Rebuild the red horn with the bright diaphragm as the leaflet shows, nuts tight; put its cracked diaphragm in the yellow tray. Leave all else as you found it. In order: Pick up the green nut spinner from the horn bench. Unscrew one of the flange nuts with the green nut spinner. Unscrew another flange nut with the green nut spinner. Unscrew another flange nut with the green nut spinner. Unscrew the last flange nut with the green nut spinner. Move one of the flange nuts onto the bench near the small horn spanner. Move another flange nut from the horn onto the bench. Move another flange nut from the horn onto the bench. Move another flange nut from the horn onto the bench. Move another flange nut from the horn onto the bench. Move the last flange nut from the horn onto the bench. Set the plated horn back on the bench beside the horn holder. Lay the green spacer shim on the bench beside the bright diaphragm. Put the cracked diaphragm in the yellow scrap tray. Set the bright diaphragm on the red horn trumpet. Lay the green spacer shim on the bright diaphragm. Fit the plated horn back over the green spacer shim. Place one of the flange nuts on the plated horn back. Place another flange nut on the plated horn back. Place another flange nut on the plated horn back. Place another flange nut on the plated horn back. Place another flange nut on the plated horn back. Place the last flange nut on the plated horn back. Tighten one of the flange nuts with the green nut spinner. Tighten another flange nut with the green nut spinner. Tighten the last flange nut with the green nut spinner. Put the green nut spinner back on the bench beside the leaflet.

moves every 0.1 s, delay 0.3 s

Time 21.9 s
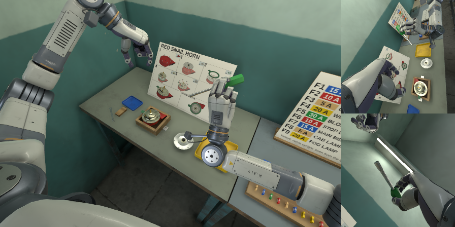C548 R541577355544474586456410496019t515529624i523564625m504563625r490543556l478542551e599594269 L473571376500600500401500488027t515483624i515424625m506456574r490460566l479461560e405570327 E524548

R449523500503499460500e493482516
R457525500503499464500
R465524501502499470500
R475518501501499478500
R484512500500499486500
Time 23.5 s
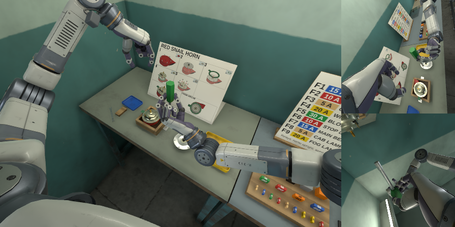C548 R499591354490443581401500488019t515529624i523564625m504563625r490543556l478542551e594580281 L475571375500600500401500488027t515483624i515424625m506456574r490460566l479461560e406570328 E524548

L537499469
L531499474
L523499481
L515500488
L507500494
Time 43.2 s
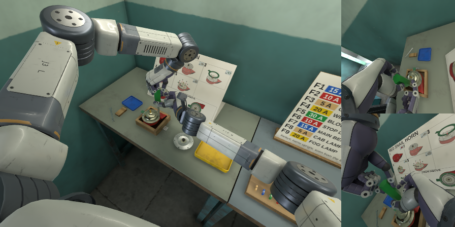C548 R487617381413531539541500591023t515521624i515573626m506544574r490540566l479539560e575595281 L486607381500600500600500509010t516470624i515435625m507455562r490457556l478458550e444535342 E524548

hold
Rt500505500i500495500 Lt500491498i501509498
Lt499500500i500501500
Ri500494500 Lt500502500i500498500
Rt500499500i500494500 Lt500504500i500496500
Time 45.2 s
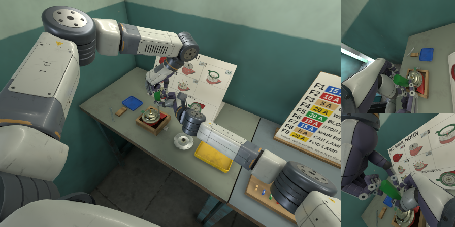C548 R487617381413531538540500591012t515525624i515561626m506544569r490540561l479540555e576595281 L486607380500600500600500508024t515480624i515426625m507457574r490460566l478461560e445535342 E524548

Rm500500497l500501498 L500500500500555500500e462488490
R500500500m500500497r499501499 L500500500500555500500
L501500500500555500500
L501500500500555499500e449510484
Rm500501499r500501499l500501499 L500500500500554499500
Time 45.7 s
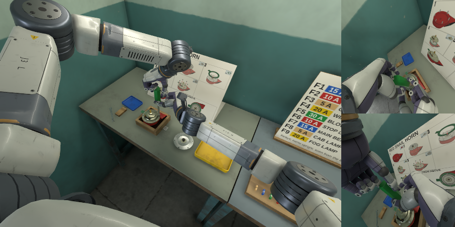C547 R487617381413531538540500591012t515525624i515561626m506544566r490541557l479541552e576595281 L486607381500600500579500439024t515480624i515426625m507457574r490460566l478461560e433530339 E524548

L499500501500553500500
L500500501500553500500
L500500501500550499500e470507482
L500500501500543499500
L500500501500537499500
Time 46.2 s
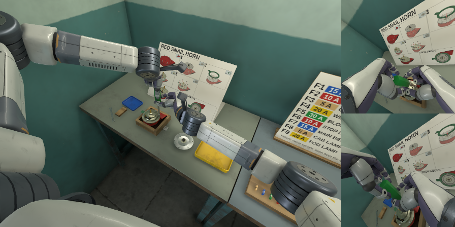C548 R487617381413531538540500591013t515525624i515561626m506545563r490542556l478542551e576595281 L486607381499600500494500400024t515480624i515426625m507457574r490460566l478461560e409533331 E524548

L500500501499535499500
L500499501500535499500
L500500501500535500500
L500500500500535500500
L500500500500538500500
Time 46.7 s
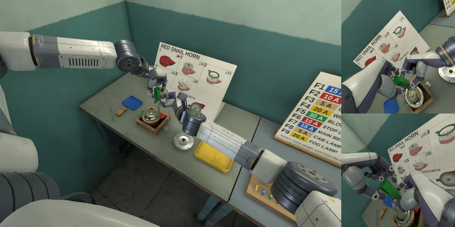C547 R487617381413531538540500591013t515525624i515561626m506545563r490542556l478542550e576595281 L486607381500600500427499432024t515480625i515426625m507457574r490460566l478461560e400536325 E524548

L500500499500541500500
L500500499500545500500
L500500500500551500500e534509521
L501500500500555500500
L501500500500555500500
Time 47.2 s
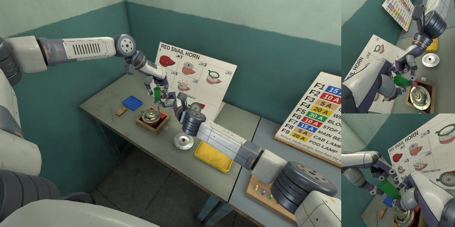C548 R487617381413531539541500591013t515525624i515561626m506545563r490542556l478542550e576595281 L486606381499600500401499490024t515480625i515426625m507457574r490460566l478461560e403542328 E524548

L500500500500556500500e553503521
L499501500500556501500
L500500500500555501500
L500500500500556501500e551498509
L499500501501555501500
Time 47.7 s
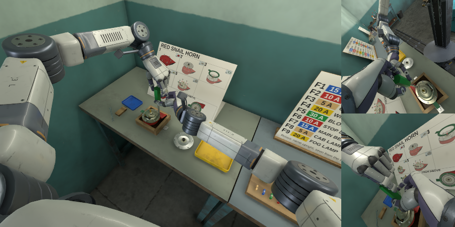C548 R487617381413531539541500591013t515525624i515561626m506545563r490542556l478542550e576595281 L486606381501600500434500575024t515480624i515426625m507457574r490460566l478461560e423546339 E524548

L499500501501555502500
L498499500501544502500
L499499501501523502500
hold
L499501501
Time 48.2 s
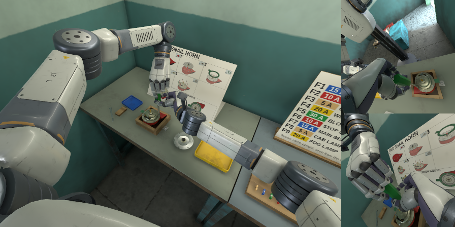C548 R487617381413531539541500591013t515525624i515561626m506545563r490542556l478542550e576595281 L486606380502600499525500597024t515480624i515426625m507457574r490460566l478461560e446546343 E524548

hold
Rt501510498i502489497 Lt500495500i500505500
Rt500503499i501496499
Rt500499500i500501500 Lt500495500i500505500
Rt500497500i499503500 Lt500495500i500505500
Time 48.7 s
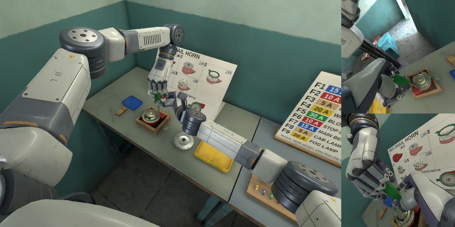C548 R487617381413531538540500591013t515525624i515561626m506545563r490542556l478542550e576595281 L486606381500600500544500590024t515480624i515426625m507457574r490460566l478461560e448545343 E524548

Rt500495500i499505500 Lt500496500i500505500
Rt500492500i499512499m500498504r500500503l500498504 Lt499496500i500506500
Rt500497500i500509499m500499504r500499504l500499503 Lt499495500i500506500
Rt500501500m500500505r500500505l501498505 Lt500496499i501505499
Ri500501500m500500506r500500504l501499502 Lt501491497i501509497m500500497r500499498l501499498
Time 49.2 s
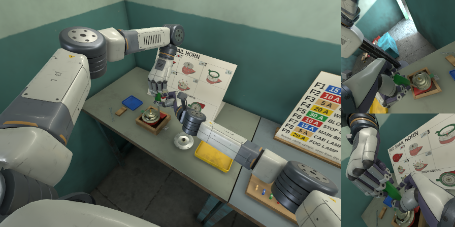C548 R487617381413531538540500591018t515522624i515564626m506545563r490542556l478542550e576595281 L486606381500600500544500590013t515473625i515433626m507457574r490460566l478461560e448545343 E524548

Rm500500506r500500504l500500502 Lt502487496i502513496r500500497
Rt500501500m500499505r500500502l500500502 Li502512496m500500497r500500497l501499497
Rm500500502r500500502 Lt501486496i502513496m500500497r500500497
Rm500500502 Lm500500497r500500497l500500498
Rr500499501l500500502 Lm500500497r500500497l500500498
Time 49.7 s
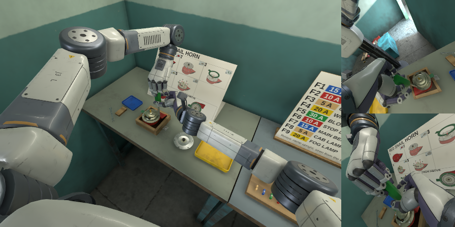C548 R487617381413531538540500591023t515520624i515573625m506544571r490542562l478540556e576595281 L486606381500600500544500590011t515472624i515436625m507456572r490459564l479461558e448545343 E524548

Rr500499501 L500499500500499500500
L500499500500490500500m500500497r500499497l500499498
Rr500499501l501500501 L501500500500479500500e496499500
L500500501500464499500m500500497r500499497l500499498
L500500502500453500500
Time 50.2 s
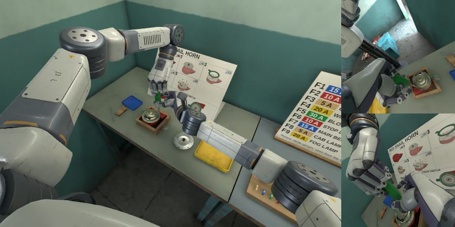C548 R487617381413531538540500591023t515520624i515573625m506544574r490541565l478540559e576595281 L486606381500600500543500590010t515472624i515436625m507456568r490460560l479460555e448545343 E524548

L498500502500447500500t502486497m500499498r500499498l500499498
L499500501500445499500e454500493
L499500500501444499500
L499500500500444499500
L499500500500445499500e446495480
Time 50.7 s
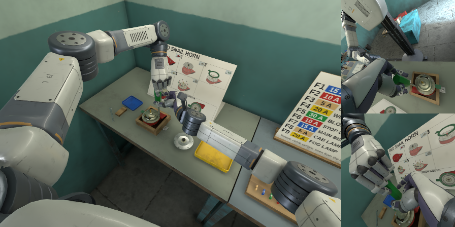C548 R487617381413531538540500591023t515520624i515573625m506544574r490540566l479540559e576595281 L486606381499600500480500598011t515472624i515436625m507456564r490458557l478459552e439547343 E524548

L499500501500445499500
L500500500501446500500
R500499500 L500500499501448500500
L500500499501454499500e471484480
L500500499501460499500
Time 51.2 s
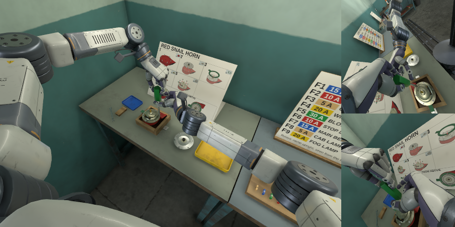C548 R487617381413531538541500591023t515520624i515573625m506544574r490540566l479540559e576595281 L486606382499600500407500537011t515472625i515436625m507455563r490458556l478458551e413544334 E524548

L500500500500463500500
L500500500500465500500
L500500499500466500500e495494495
L500500499500467500500e497503498
L500500500500464500500e500513502
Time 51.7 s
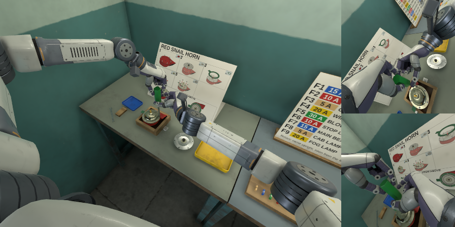C547 R487617381413531538540500591023t515520624i515573625m506544574r490540566l479540559e576595281 L486607382499600500408499460011t515472625i515436625m507455563r490458556l478458551e400539326 E524548

L500500501501459500500e504519506
L499500501501453500500
L500500500501449500500
R500500500 L501500500500446500500
L501500500500444500500e543497524
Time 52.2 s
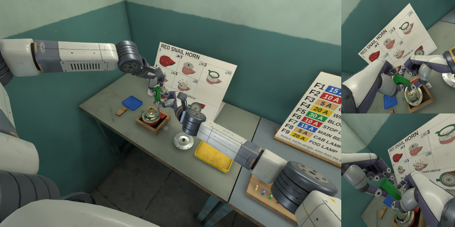C547 R487617381413531539540500591023t515520624i515573625m506544574r490540566l479540559e576595281 L486607381499600499450499414011t515472625i515436625m507455563r490458556l478458551e399541326 E524548

L501500500500444501500e547495523
L501500500500445501500e549493520
L501500500500445501500
L500500499499444501500e549496514
L500501499499444501500e548484509
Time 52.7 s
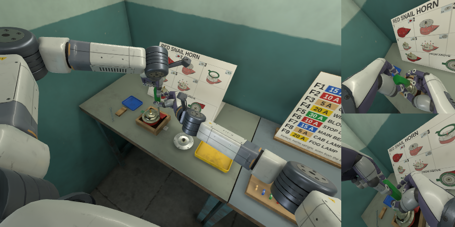C548 R487617381413531539541500591023t515520624i515573625m506544574r490540566l479540559e576595281 L486606381501600500540500409011t515472625i515436625m507455563r490458556l478458551e416541336 E524548

L501500500499445501500e546479505
L501499500500449500500e538486503
L501499500500469500500
L500500500500488500500
L499500500
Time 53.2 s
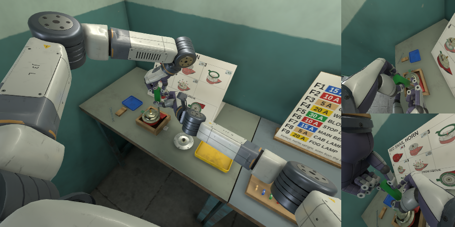C547 R487617381413531538540500591023t515520624i515573625m506544574r490540566l479540559e576595281 L486606381500600500598500483011t515472625i515436625m507455563r490458556l478458551e440536342 E524548

hold
R500500500t500501500 Li502511497r499499500
Rt500505500i500496500 Lt501493499i501505499r500499500
Lt500501500i500499500r500501500
Rt500504500i500495500 Lt500503500i500498500r500501500
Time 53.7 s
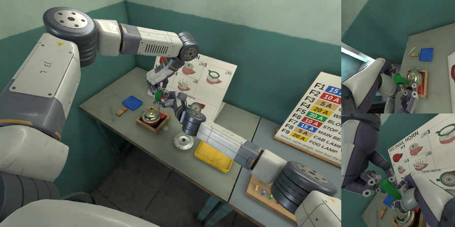C547 R487617381413531538540500591023t515520624i515573625m506544574r490540566l479540559e576595281 L486607381500600500599500511011t515472625i515436625m507455563r490458556l478458551e445536342 E524548

Rt500504500i500496500 Lt500505500i500496500
Ri500496500 Lt500509500i500492500m500501503r500501502l500501502
Rt500504500i500495500 L500500500t500507500m500500506r500501503
Rt500504500i500495500 Lt500504500m499500506r500501507l501502505
Rt500501500i500499500 Li500499500m499500506l500501504
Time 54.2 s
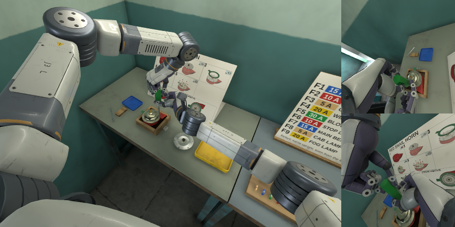C547 R487617381413531538540500591015t515526624i515568625m507544574r490540566l479540559e576595281 L486607381500600500599500511015t515475625i515433626m507455563r490458556l478458551e445535342 E524548

Rt500506498i501494498m500500499r500500499l500500499 Lt500499500m500501505r500500504l500500503
Rt501511497i502490497m500500497r500500497l500500497 Lm500500502r500500502l500500502
Rt501513496i502488496 Lm500500502r500500502
Ri502488497m500500497r500500497l501500497 Lr500500502l501500502
Rm500500497r500500497l501501498
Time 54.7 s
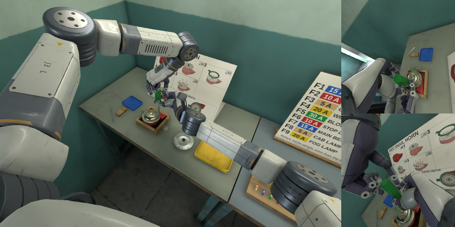C548 R487617381413531538540500591012t515528624i515566625m507544574r490540566l479540559e576595281 L486607381500600500599500511025t515481625i515426626m506456572r490460563l478460556e445535342 E524548

Rm500500497l501501498 Lm500500501r500500501l501500501
Rt501512497m500500497r500500497l500500498 L500500500500506500500l500501501
L500500500500516500500
Rm500500497r500501497l500500498 L500500500500530500500e487490497
L499500500500543500500
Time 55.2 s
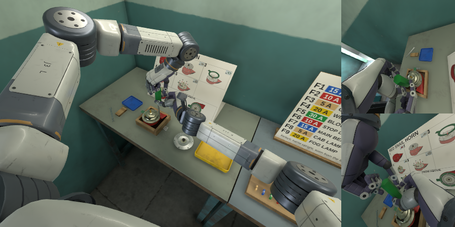C548 R487617381413531538541500591010t515529624i516565625m507544569r490540561l479540555e576595281 L486606381500600500599500511024t515480625i515426626m506457574r490460566l479460559e445535342 E524548

R500499499m500500497l500501498 L499500500500551500500e470487493
Rm500500497r499501499 L499500500500554500500
R500500499 L500500500500555500500e459491488
L500500500500555500500
Rm500501499r500501499l500501499 L501500499500554500500e449508483
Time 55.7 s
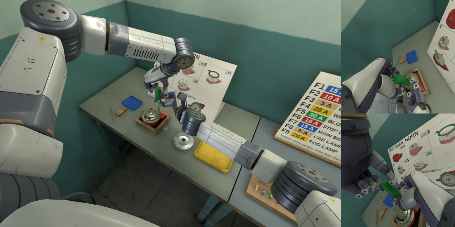C548 R487617381413531538541500591010t515529624i516565625m507544565r490541557l479541552e576595281 L486607381500600500589500454024t515480625i515426626m506457574r490460566l478461560e436531340 E524548

L500500500500555500500
L500500500500554500500
L500499501500553499500
L500500500500548499500
L500500501500542499500e480503487
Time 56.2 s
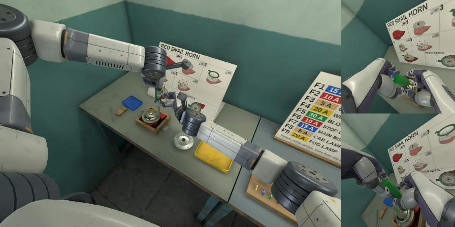C547 R487617381413531539541500591011t515529624i516565625m507545563r490542556l478542551e576595281 L486607381499600500511500401024t515480625i515426626m506457574r490460566l478461560e413532333 E524548

L500500501499537499500
L500500502499535500500
L500500501500535500500
L500500500500535499500
L499500500500536499500
